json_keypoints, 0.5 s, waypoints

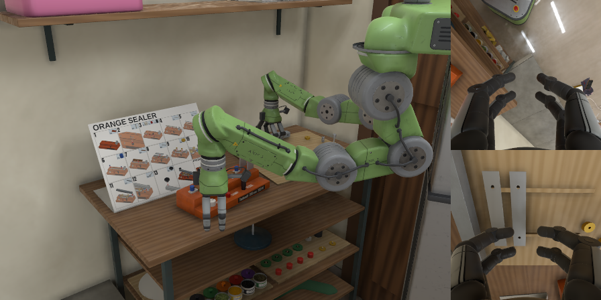R 517 -407 67, -1 1 -100, -81 59 1, 33, tips 18 -25 130, 18 25 130, -18 25 130, -18 -24 131. L 423 359 144, 0 0 -100, -43 90 0, 35, tips 18 25 147, 18 -25 147, -18 -25 147, -18 25 147. Base. Camera 31 1192 716, 37 -85 -38, -92 -39 -1
{"right": {"points": [517.8, -407.5, 186.9, 538.5, -422.2, 66.6, 495.5, -391.0, 67.1], "thumb": [18.2, -24.5, 130.1], "index": [18.4, 24.6, 130.4], "middle": [-18.4, 24.6, 130.3], "ring": [-18.4, -24.3, 130.7]}, "left": {"points": [422.9, 359.1, 264.1, 411.2, 384.1, 144.2, 434.6, 334.7, 144.1], "thumb": [18.4, 25.4, 146.6], "index": [18.4, -25.2, 146.8], "middle": [-18.4, -25.2, 146.8], "ring": [-18.4, 25.3, 146.8]}, "base": [0.0, 0.0, 0.000]}

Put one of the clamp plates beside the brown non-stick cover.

{"right": {"points": [512.5, -437.0, 163.8, 533.7, -453.0, 43.8, 491.1, -421.8, 43.8], "thumb": [18.2, -24.7, 130.1], "index": [18.4, 24.6, 130.3], "middle": [-18.4, 24.7, 130.2], "ring": [-18.4, -24.1, 130.6]}, "left": {"points": [423.4, 360.0, 264.0, 411.2, 384.4, 144.0, 434.8, 334.6, 144.1], "thumb": [18.4, 26.0, 146.7], "index": [18.4, -25.2, 146.9], "middle": [-18.4, -25.2, 146.9], "ring": [-18.4, 25.3, 146.9]}, "base": [0.0, 0.2, 0.000]}
